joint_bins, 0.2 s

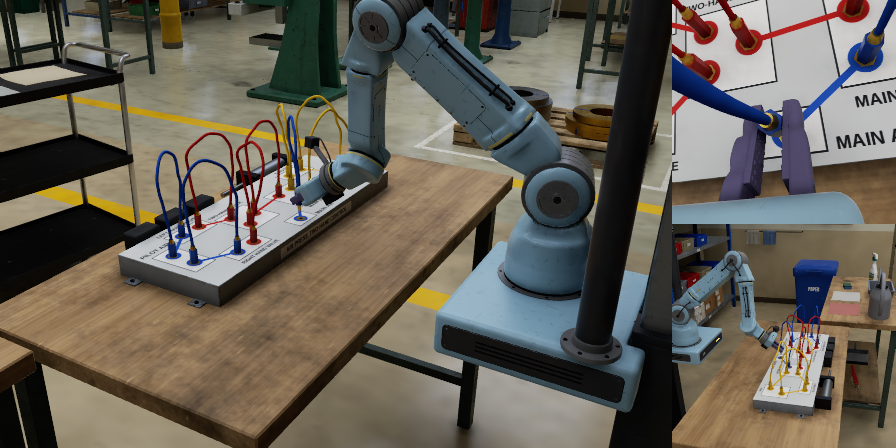R joints -13 45 -24 128 -2 -56 -142, 606 -38 94, 81 0 -58, 1 -100 0, 13. Torso joints 570. Base. Camera -180 1164 685, 46 -79 -42, -86 -50 1

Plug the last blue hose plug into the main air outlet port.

129 132 129 129 131 123 129 1 128 128 128 128
